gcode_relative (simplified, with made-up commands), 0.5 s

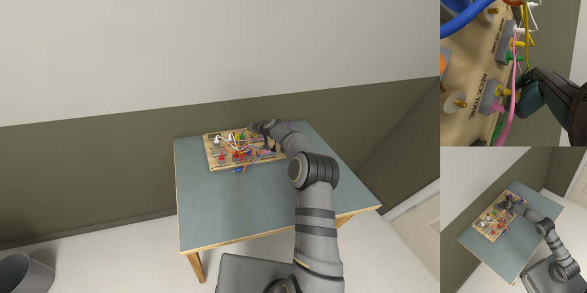R 737 89 60, 64 -29 -71, 40 92 -2, 2, tips 14 29 90, 15 48 92, 5 38 53. Base. Camera 20 171 654, 69 10 -71, 15 -99 0

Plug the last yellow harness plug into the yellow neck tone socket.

G91 G1 X0.0 Y0.2 Z-2.2 A0.0 B0.0 C0.0 S0.0
M100 (thumb) 0.9 3.2 -2.3
M100 (index) 1.5 -3.2 -1.9
